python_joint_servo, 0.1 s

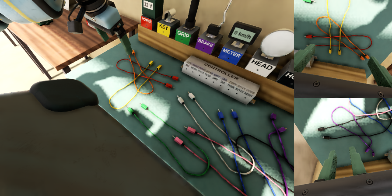R joints 136 63 -85 124 95 -96 61, 449 -283 222, 23 0 -97, 0 100 0, 27. L joints 110 83 -60 124 89 -94 39, 437 405 210, 31 -1 -95, 1 100 0, 110. Torso joints 372. Base. Head 41 53. Camera 183 49 466, 46 40 -80, 65 -76 0
right.servo_j([2.368, 1.104, -1.486, 2.166, 1.659, -1.667, 1.069])
right.gripper.move(0.027)
left.servo_j([1.928, 1.452, -1.046, 2.160, 1.560, -1.640, 0.683])
left.gripper.move(0.110)
torso.move(0.372)
base.move(0.000, 0.000, 0.000)
head.move(0.713, 0.919)

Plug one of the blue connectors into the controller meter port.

right.servo_j([2.337, 1.263, -1.467, 2.181, 1.622, -1.649, 0.923])
left.servo_j([1.924, 1.452, -1.050, 2.161, 1.557, -1.636, 0.684])
torso.move(0.374)
